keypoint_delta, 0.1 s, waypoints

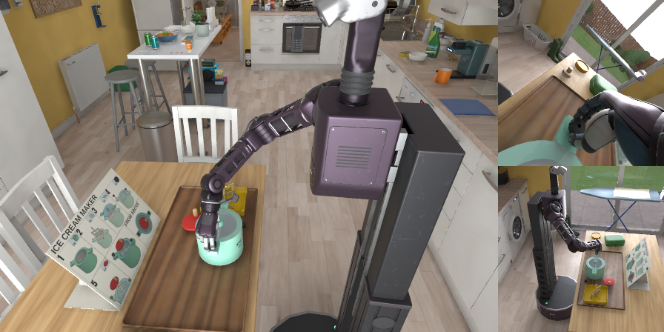R -136 803 735, 0 100 1, -18 1 -98, 21, tips 12 22 104, 20 55 106, 5 56 105, -8 33 51, -18 33 46. Base. Camera 956, -1 56 83, 100 2 0

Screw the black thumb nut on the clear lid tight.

R501501499511499476488499522t502513496i499493498m499492497r500501498l500500499 B500501500
